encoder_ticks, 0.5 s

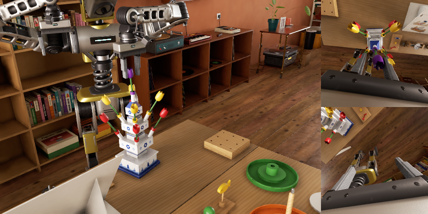R joints 129 59 -81 131 -45 106 -99, 240 -200 1237, 0 0 -100, 0 -100 0, 110. L joints 114 17 -98 81 114 -93 81, 461 40 1171, -1 0 -100, 31 -95 0, 44. Torso joints 486. Base. Camera 1525 -210 1505, -87 29 -40, 33 94 -3
3516,2716,1128,3534,1533,3259,916,110,3350,2236,930,2967,3340,990,2974,44,486,0,0,2048

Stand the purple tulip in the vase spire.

3516,2714,1128,3535,1533,3258,918,110,3444,2290,981,2983,3410,889,2974,62,486,0,0,2048
